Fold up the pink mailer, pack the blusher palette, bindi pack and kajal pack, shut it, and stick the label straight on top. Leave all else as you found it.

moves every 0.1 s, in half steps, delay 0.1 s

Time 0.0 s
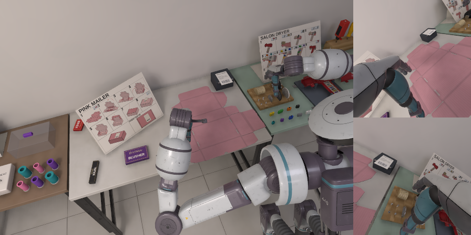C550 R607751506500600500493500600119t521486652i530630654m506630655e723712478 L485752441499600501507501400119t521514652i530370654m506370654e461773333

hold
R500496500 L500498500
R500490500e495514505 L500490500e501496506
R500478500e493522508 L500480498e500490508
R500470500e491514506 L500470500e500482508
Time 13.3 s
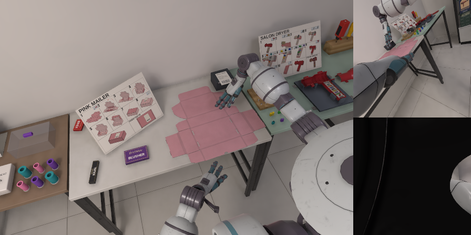C550 R562769499533594507408533480033t572628592i537674624m506690626e617726408 L507790373505599512459513410034t573372592i537326624m506310626e447764243

Ri500504495e454520486
R500498500e453518484
Re451514484
Ri500499500e452512486
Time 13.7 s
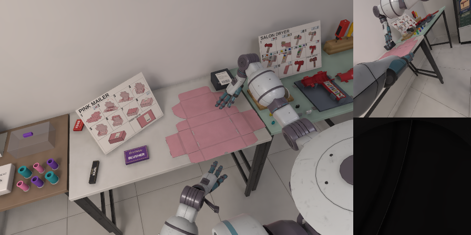C550 R563769499533594507408533480033t572628592i537674624m506690626e607730405 L507790373505599512459513410034t573372592i537326624m506310626e447764243

Ri500499500
Ri500499500
Ri501506492
hold
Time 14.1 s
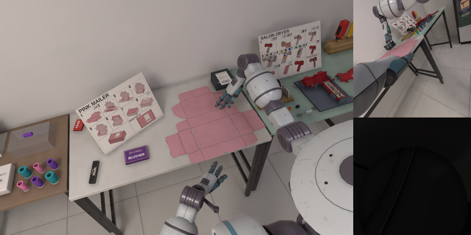C550 R562769499533594507408534480031t572628592i537670628m506690626e601732403 L507790373506599512459513410034t573372592i537326624m506310626e447764243

hold
R499522496 L501500494
R501542494i500499500e521514493 L500502492
R501552494i500503495e532514495 L501502494
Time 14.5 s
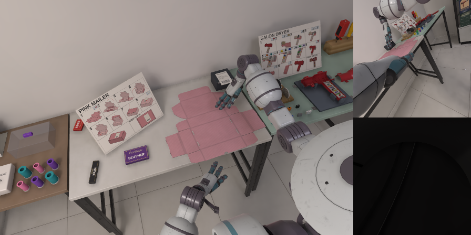C550 R562772499534594507408534480033t572628592i537674624m506690626e601732403 L508790373506599512459513410034t573372592i537326624m506310626e447764243

R503538497e530508497
R502532498e522506497
R500528498e516504499
R498524498e512502499
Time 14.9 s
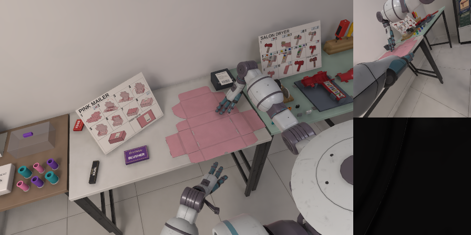C550 R563780498534594507408535480033t572628592i537674624m506690626e607735402 L508790372505599512459513410034t573372592i537326624m506310626e447764242

R500522500e512500499
R502522500i500499500
R502526500i501504495
L500502500
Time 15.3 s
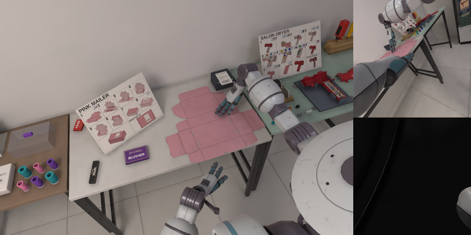C550 R563783498532594507408533480033t572628592i537672626m507691624e609734402 L508790372505599512458514410034t573372592i537326624m506310626e447763242

R495518497m499497503
R483514487i500499500m499496504
R470512474i500499500m500496505e500514490
R464512467i500499500m501497504e506514490
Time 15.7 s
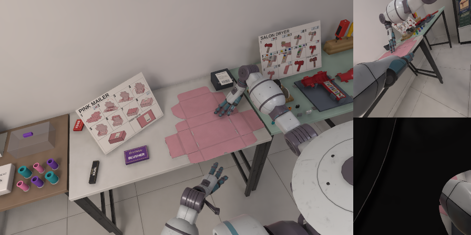C550 R561784496529595507407530481033t572628592i537672626m504691623e610736401 L508790372505599512458513410034t573372592i537326624m506310626e447763242

R466512465i501506492m502496505e502514489
R468512466i501507491m503495506
R471512470i501507490
R481512480i500504494m504495507
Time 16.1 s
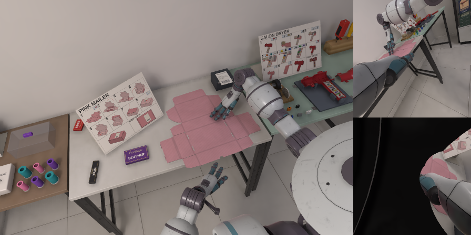C550 R554784490529595507406530481034t572628592i537674624m504691624e611740399 L508790372505599512459513410034t573372592i537326624m506310626e447763242

R492512490i500499500m505494507
Ri500499500m505495506
Ri501504495m505494507
Ri501506493m506494506
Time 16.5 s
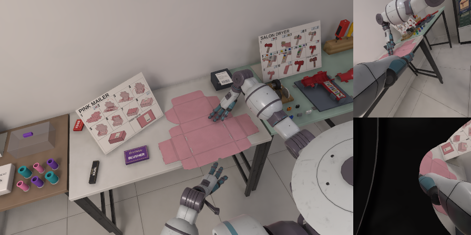C550 R552784488529595507406530481033t572628592i537671627m504691624e611742397 L508790372505599512459513410034t573372592i537326624m506310626e447763242

Rm506495506
Ri500499500m506494506 L498500502
Ri500499500m506493508
Ri500499500m506492508 L498500502
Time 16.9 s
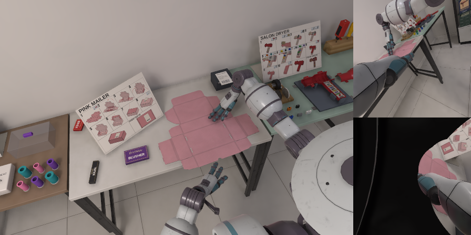C550 R552784488529595507406530482033t572628592i537672626m505691624e611742397 L508790372505599512459513410034t573372592i537326624m506310626e447763242

Ri501506492
Rm507492508
R502512498m507492508
Rm507492509 L498518502
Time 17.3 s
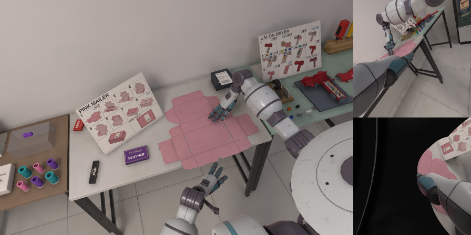C550 R552784488529595507406530482033t572628592i537674624m505690624e610742397 L507790372505599512459513410034t573372592i537326624m506310626e447763242

Rm507491509 L495552503e513504483
Ri500499500m506491510 L490572510e515508484
Ri500503495m506491510 L486568521e512510499
Rm506491510 L483544534e504510520
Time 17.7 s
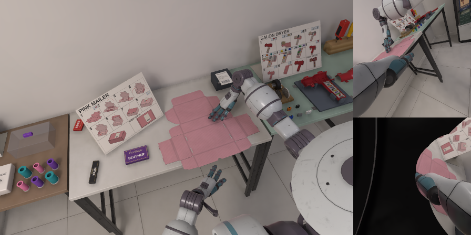C550 R552784488529595507406530482032t572628592i537672626m507690625e610742397 L506801373506599512458513410034t573372592i537326624m506310626e449764240

L482518547e498508535
L485490544e494506538
L492466528e492502530
Ri500499500m505491509 L499450515e491500523
